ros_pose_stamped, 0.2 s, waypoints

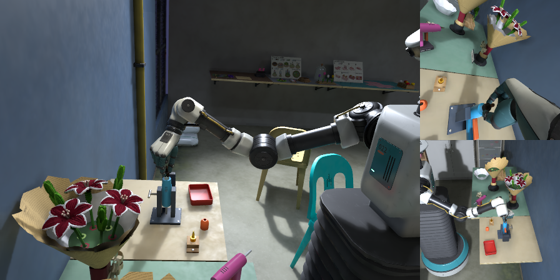R 630 -295 195, 0 -1 -100, 62 79 -1, 5, tips 15 32 124, 15 61 126, 7 44 64, -10 40 57, -21 41 52. Base. Camera 602 582 697, -12 -91 -39, -99 10 7
pose: {position: {x: 0.6305, y: -0.2948, z: 0.1945}, orientation: {x: 0.326, y: 0.945, z: -0.004, w: 0.001}}
gripper: {position: 0.0051}
thumb: {thumb_x: 0.0152, thumb_y: 0.0321, thumb_z: 0.1242}
index: {index_x: 0.0155, index_y: 0.0607, index_z: 0.1257}
middle: {middle_x: 0.0065, middle_y: 0.0435, middle_z: 0.0645}
ring: {ring_x: -0.0100, ring_y: 0.0405, ring_z: 0.0574}
little: {little_x: -0.0213, little_y: 0.0406, little_z: 0.0521}
base: {forward: 0.0000, left: 0.0000, turn_left: 0.000}

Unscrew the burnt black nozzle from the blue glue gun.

pose: {position: {x: 0.6307, y: -0.2952, z: 0.1954}, orientation: {x: 0.246, y: 0.969, z: -0.002, w: -0.001}}
gripper: {position: 0.0063}
thumb: {thumb_x: 0.0152, thumb_y: 0.0300, thumb_z: 0.1242}
index: {index_x: 0.0162, index_y: 0.0632, index_z: 0.1258}
middle: {middle_x: 0.0065, middle_y: 0.0435, middle_z: 0.0667}
ring: {ring_x: -0.0094, ring_y: 0.0399, ring_z: 0.0592}
little: {little_x: -0.0207, little_y: 0.0398, little_z: 0.0530}
base: {forward: 0.0000, left: -0.0001, turn_left: 0.000}
